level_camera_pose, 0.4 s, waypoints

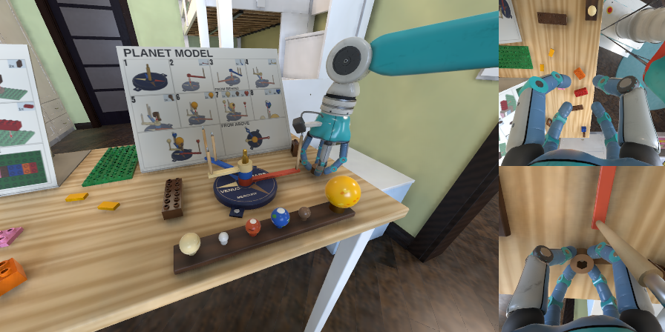R 161 219 360, -8 100 -2, 32 5 95, 23, tips 0 -18 123, 18 0 122, 0 18 123, -18 0 123. L -205 -74 142, 0 100 -1, 91 0 -40, 42, tips 0 27 123, 27 0 123, 0 -28 123, -28 0 123. Base. Head 0 31. Camera 241, 0 51 86, 100 0 0
R540555340492600498532505595023t500500500i500500500m500500500r500500500 L449481285500600499591500460042t500500500i500500500m500500500r500500500 B500500500 E500500

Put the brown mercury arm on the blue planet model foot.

R540537340492600498532505595008t500512494i483500491m500481490r519500490 Li501500500
